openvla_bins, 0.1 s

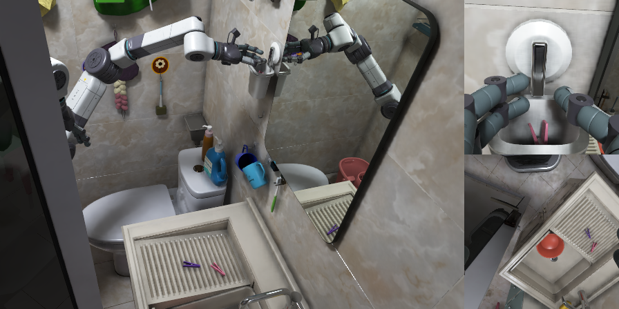R -432 3 985, -12 75 65, 42 -56 72, 126, tips 0 -75 146, 12 74 147, -12 74 147. L 96 -335 1330, 90 3 44, 32 65 -69, 22, tips 0 20 146, 12 -19 147, -12 -18 147. Camera 1348, 12 -75 -65

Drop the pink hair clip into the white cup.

128 128 128 128 128 128 255 128 128 128 128 128 128 128 128 128 121 126 123 128 127 128 93 128 131 128 128 125 128 128 124 128
